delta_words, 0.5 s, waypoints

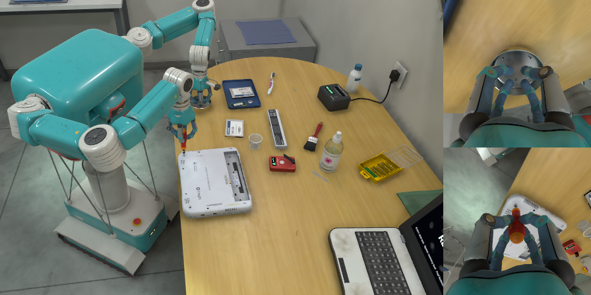R -104 799 879, 2 100 1, 100 -2 -9, 17, tips 0 -15 121, 14 0 122, 0 15 122, -16 0 122. L -64 899 1207, 0 100 0, 16 0 -99, 22, tips 0 18 123, 18 0 123, 0 -18 123, -18 0 123. Base. Camera 1674, 2 69 72, 100 -3 0

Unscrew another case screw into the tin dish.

R left 2 down 3 ccw 67 close 15t500530476i461506464m504460463r540507465 L right 0 open 1t500501500i500500500m500500500r500500500 B500500500
